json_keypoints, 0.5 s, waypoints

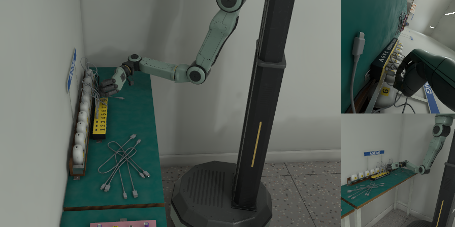R 668 107 83, 85 44 -29, -42 90 11, 0, tips 22 47 129, 26 64 131, 8 54 76, -13 51 68. Base. Camera 91 1732 1114, 11 -82 -56, -99 -16 4
{"arm": {"points": [565.2, 54.8, 117.7, 671.8, 98.2, 82.4, 663.3, 116.2, 84.5], "thumb": [22.2, 47.5, 128.7], "index": [25.8, 64.2, 131.1], "middle": [8.4, 54.1, 76.4], "ring": [-13.4, 51.3, 67.6]}, "base": [0.0, 0.0, 0.000]}

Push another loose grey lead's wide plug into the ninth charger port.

{"arm": {"points": [565.5, 54.9, 104.0, 672.0, 98.0, 67.8, 663.3, 116.5, 70.1], "thumb": [23.3, 55.9, 124.2], "index": [26.6, 55.9, 126.4], "middle": [8.4, 53.7, 76.7], "ring": [-13.3, 51.3, 67.5]}, "base": [0.2, 0.0, 0.000]}
